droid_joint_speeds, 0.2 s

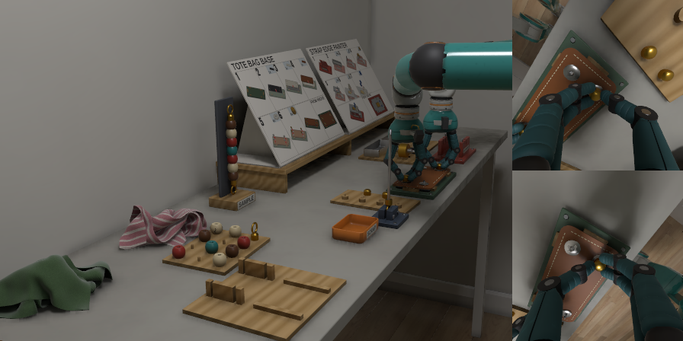R joints 76 64 -64 123 80 -87 -128, 388 -181 43, 0 1 -100, -92 -38 0, 5, tips 0 -12 144, 12 10 145, -12 11 145. L joints 104 26 -87 85 -87 76 108, 458 -46 43, 0 0 -100, 88 47 0, 7, tips 0 12 144, 12 -11 145, -12 -12 145. Torso joints 455. Base. Camera 273 1489 484, 34 -90 -27, -94 -35 -3

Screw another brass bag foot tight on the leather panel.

[-0.12, -0.04, 0.14, -0.01, -0.03, -0.08, 2.16, 1.00, 0.000, 0.000, 0.000, 0.000, 0.000, 0.000, 0.000, -0.005, 0.004, -0.04, 0.00, 0.05, -0.01, -0.03, 0.03, -2.14, 1.00, 0.000, -0.010, 0.001, 0.000, 0.009, -0.004, 0.000, 0.017, -0.004, 0.000, 0.000, 0.000, 0.00]
